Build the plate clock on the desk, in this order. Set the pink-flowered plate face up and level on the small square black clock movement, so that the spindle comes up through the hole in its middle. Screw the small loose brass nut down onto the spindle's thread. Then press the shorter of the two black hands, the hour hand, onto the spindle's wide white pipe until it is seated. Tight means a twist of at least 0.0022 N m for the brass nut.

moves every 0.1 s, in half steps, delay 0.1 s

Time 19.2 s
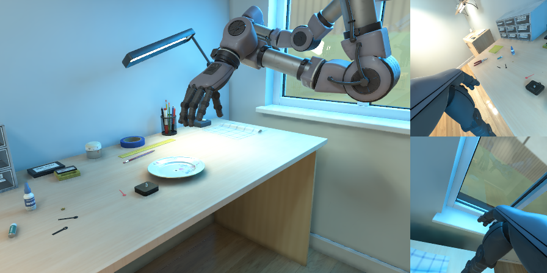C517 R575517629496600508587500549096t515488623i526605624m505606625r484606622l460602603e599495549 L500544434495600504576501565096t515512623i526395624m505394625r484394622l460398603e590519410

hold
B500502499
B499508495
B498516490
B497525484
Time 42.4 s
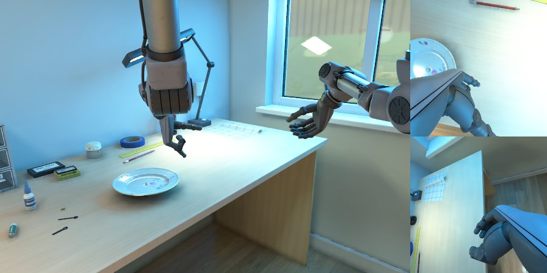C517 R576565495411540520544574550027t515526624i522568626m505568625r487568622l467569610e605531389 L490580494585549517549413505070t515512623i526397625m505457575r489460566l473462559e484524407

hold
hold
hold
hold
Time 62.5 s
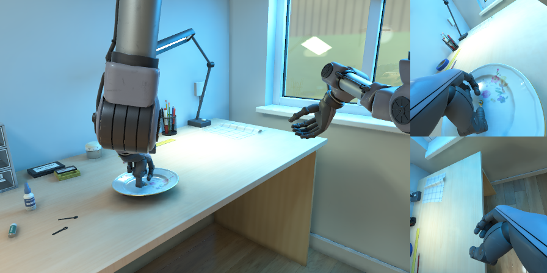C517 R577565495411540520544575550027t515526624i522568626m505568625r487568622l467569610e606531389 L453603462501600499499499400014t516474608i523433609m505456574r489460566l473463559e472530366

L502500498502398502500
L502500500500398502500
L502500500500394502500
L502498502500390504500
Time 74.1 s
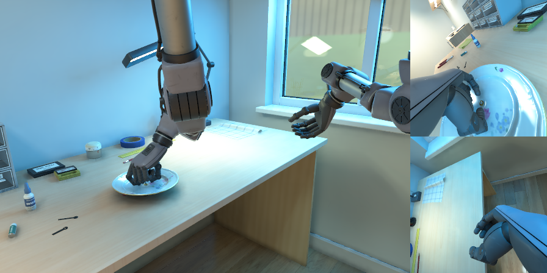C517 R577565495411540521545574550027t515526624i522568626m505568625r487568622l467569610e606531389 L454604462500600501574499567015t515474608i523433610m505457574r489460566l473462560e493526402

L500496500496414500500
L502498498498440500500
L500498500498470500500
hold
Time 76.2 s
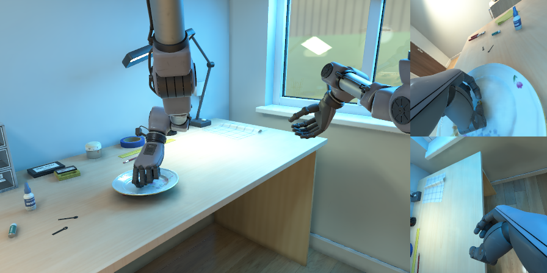C517 R577565495411540520544575550027t515526624i522568626m505568625r487568622l467569610e606531389 L454605462500600500529500596004t515468608i522443610m505457574r489460566l473462560e485517421

Lt500496500i500505500
Lt500496500i500500499
Lt501499499i500502498
Lt501497498i500505497m500500498r500500498l500500498
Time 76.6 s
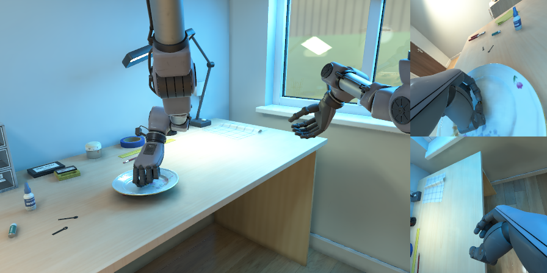C517 R577565495411540520544575550027t515526624i522568626m505568625r487568622l467569610e606531389 L454605462500600500529500596000t515466609i521446610m505457574r489460566l473462560e485517421

Lm500500497r500500497
L500500500500502500500t501496498m500500497l500500497
L500500500500518500500m500500497r500500497
L500500500500538500500m500500497l500500498
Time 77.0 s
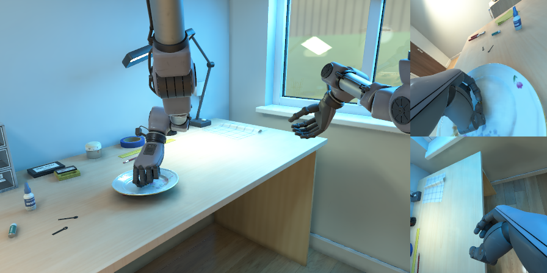C517 R577565495411540520544575550027t515526624i522568626m505568625r487568622l467569610e606531389 L454605462500600500529500596000t515466608i521447610m505456571r489460563l473462558e485517421

L500502498500560500500m500500497r500499498l500499498
L500502498500574500500
L500502498500582500500
L500502498500584500500
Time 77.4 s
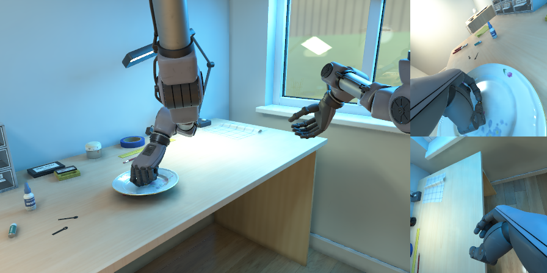C517 R577565495411540520544575550027t515526624i522568626m505568625r487568622l467569610e606531389 L454605462500600500564500577000t515466608i521447610m505456568r489459561l473462555e490523411

L498500498502584500500
L498500498502582500500
L498502498502584502500
L500502498500586502500
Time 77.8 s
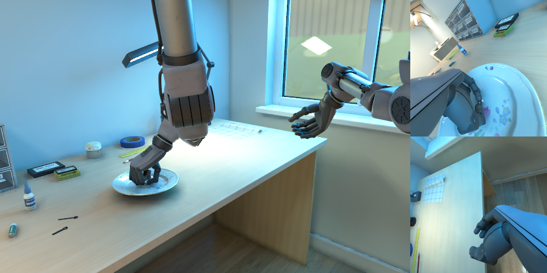C517 R577565495411540520544575550027t515526624i522568626m505568625r487568622l467569610e606531389 L453605462501600500596499528000t515466608i521447610m505456567r489459561l473461555e494528394

L500500498500584500500
L498500500502584500500
L498500500502584500500
L498500500502584500500
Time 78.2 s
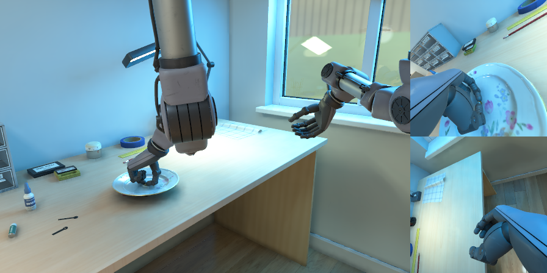C517 R577565495411540520544575550027t515526624i522568626m505568625r487568622l467569610e606531389 L453605462500600499594500467000t515466608i521447610m505456567r489459561l473461555e494531378

L498500502502584498500
L498500502502582498500
L498500502502584500500
L500500502500584500500
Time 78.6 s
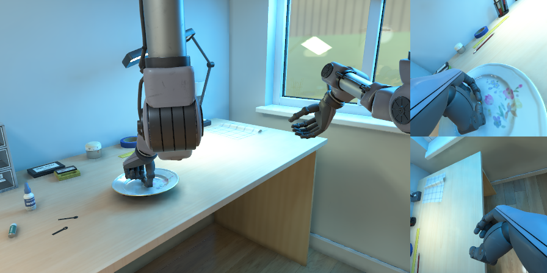C517 R577565495411540520544575550027t515526624i522568626m505568625r487568622l467569610e606531389 L453605462501600500558499419000t515466608i521447610m505456567r489459561l473461555e488531368

L500500502500586500500
L500500502500584498500
L500500500500584498500
L500500502500586498500
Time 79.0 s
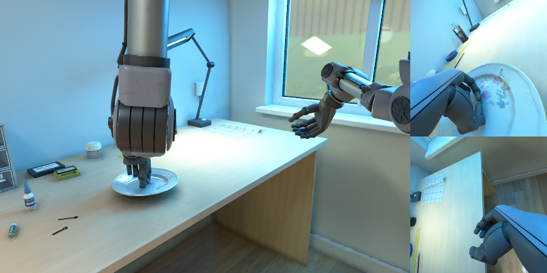C517 R577565495411540520544575550027t515526624i522568626m505568625r487568622l467569610e606531389 L453605462500600499502499400000t515466608i521447610m505456567r489459561l473461555e476531366

L500500502500586498500
L500500502500584498500
L500500500500584498500
L502500500500586498500
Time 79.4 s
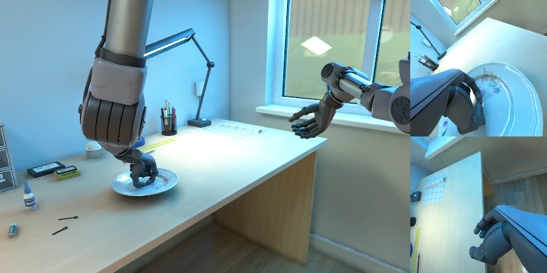C517 R577565495411540520544575550027t515526624i522568626m505568625r487568622l467569610e606531389 L453605463499600500445499417000t515466608i521447610m505456567r489459561l473461555e463528373

L502500500498584498500
L502500500498584498500
L502500500498582498500
L502500500498586498500
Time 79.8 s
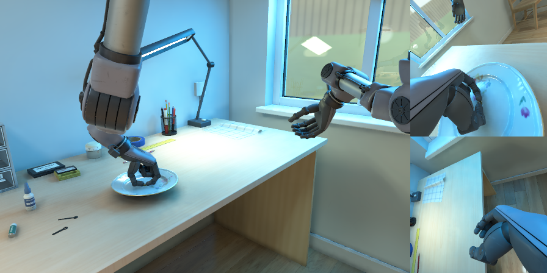C517 R577565495411540520544574550027t515526624i522568626m505568625r487568622l467569610e606531389 L454605462499600500407500463000t516466608i521447610m505456567r489459561l473461555e459525389

L502500500498584500500
L502500500498584500500
L502500500498584500500
L502500500498584500500
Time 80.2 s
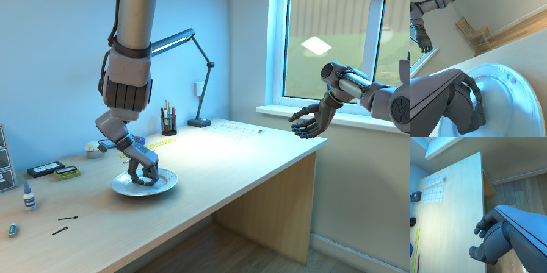C517 R577565495411540521544574550027t515526624i522568626m505568625r487568622l467569610e606531389 L454605462500600501403500523000t516466608i521447610m505456567r489459561l473461555e462520408

L504500500500572500500
L504500499500560500500
L502500498498536500500
L502500498
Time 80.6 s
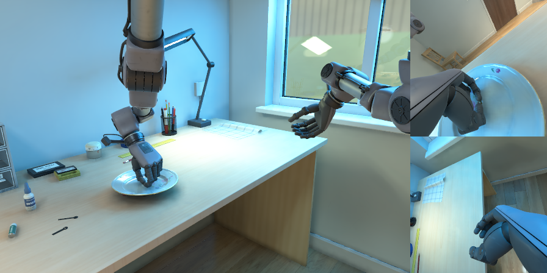C517 R577565495411540520544574550027t515526624i522568626m505568625r487568622l467569610e606531389 L454605462501600501427500569000t516466608i521447610m505456567r489459561l473461555e469513423

hold
hold
hold
hold
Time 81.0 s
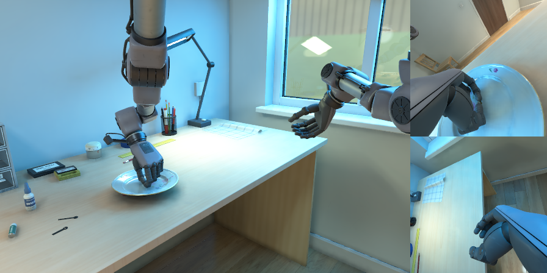C517 R577565495411540520544575550027t515526624i522568626m505568625r487568622l467569610e606531389 L454605462501600500431501572000t516466608i521447610m505456567r489459561l473461555e469512426

Lt500498499i500503498
Lt501500500i500501500
Lt500501500i500499500
Lt500501500
Lt500502500i500498500
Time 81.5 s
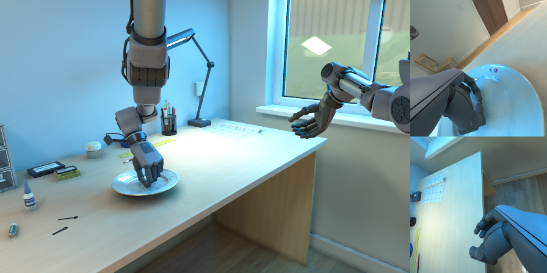C517 R577565495411540520544575550027t515526624i522568626m505568625r487568622l467569610e606531389 L454605462501600500431501572000t516466608i521447610m505456567r489459561l473461555e469512426

Lt500502500i500497500
Lt500505500i501493500
Li501489500m500500503r500501503l500501502
Lt500503500i501489499m500500505r500501504l500501503
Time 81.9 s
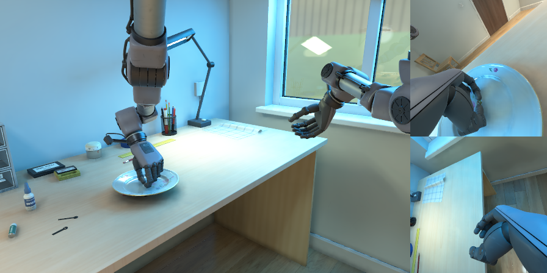C517 R577565495411540520544574550027t515526624i522568626m505568625r487568622l467569610e606531389 L454605462501600500431501572004t516469608i522444610m505456567r489459561l473461555e469512426

Lt500500501i501492499m500500505r500500504l500501503
L500498500500488500500t500501500i501494499m500500504l500500502
L500494502500464500500t500503500i501494499r500500502l500500502
L498492502500436500500
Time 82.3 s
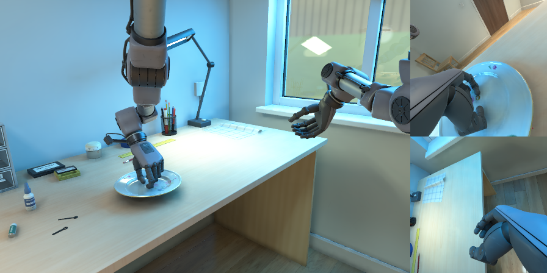C517 R577565495411540520544574550027t515526624i522568626m505568625r487568622l467569610e606531389 L455605462501600500429501570012t516471608i523431609m505457573r489460565l473463558e469512425

L496492500500410500500i500499499
L496494500500396500500i500502500
L496496500500390498500i500504500
L498496502502390498500i500504500
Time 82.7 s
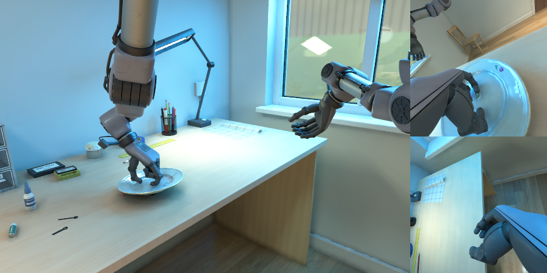C517 R577565495410540520544575550027t515526624i522568626m505568625r487568622l467569610e606531389 L454604462499600499402499519018t515475608i523427609m505457574r489460566l473462560e462521407

L498496502502388498500i500505499
L500498500502390498500
L498498500502390498500i500504499
L498498500502390498500
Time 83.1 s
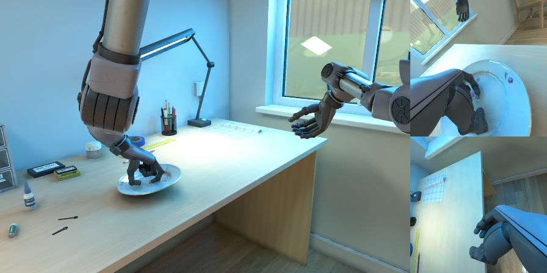C517 R577565495410540520544575550027t515526624i522568626m505568625r487568622l467569610e606531389 L454604462500600499417499444016t516475608i523431610m505457574r489460566l473462560e459526382

L498498500502390500500i500503499
L500496500502390500500
L502496500502396502500
L500496502502402502500
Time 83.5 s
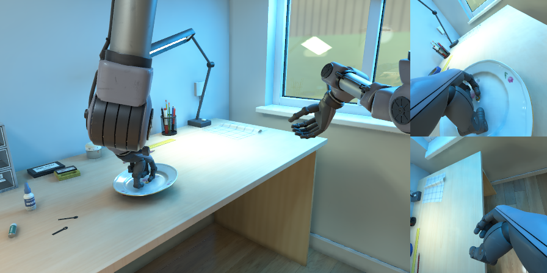C517 R577565495411540520544575550027t515526624i522568626m505568625r487568622l467569610e606531389 L453604462501600498482499402015t516474608i523433610m505457574r489460566l473462560e470530367

L500498502502402502500i500502498
L500498502502402502500
L502498500502396502500i500501498
L502496502500394504500
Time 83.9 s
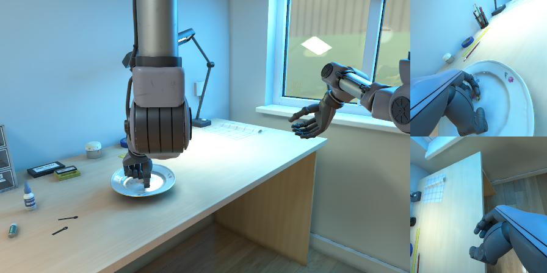C517 R577565495411540520544575550027t515526624i522568626m505568625r487568622l467569610e606531389 L453604461502600499550498414014t516474608i523434610m505457574r489460566l473462560e486531367

L502496502500390504500
L501496504500388502500i500501499
L502498502500388502500
L502496502500390502500
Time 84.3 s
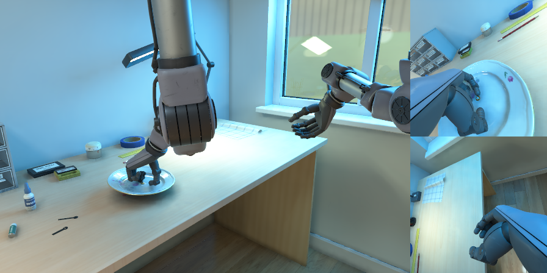C517 R577565495411540520545574550027t515526624i522568626m505568625r487568622l467569610e606531389 L454604461502600500597498474015t516474608i523433609m505457574r489460566l473462560e495531379

L500496502498392502500
L502496502498390502500
L500496504498388502500
L501494504498394500500
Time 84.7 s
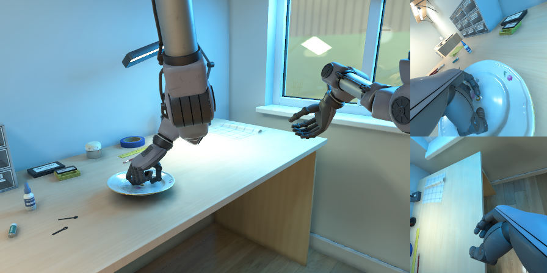C517 R577565495411540520545574550027t515526624i522568626m505568625r487568622l467569610e606531389 L454604461501600501586499551015t516474608i523433609m505457574r489460566l473462560e494527400

L500494502496406500500
L500496500496424500500
L500496500498454500500
Li500500501
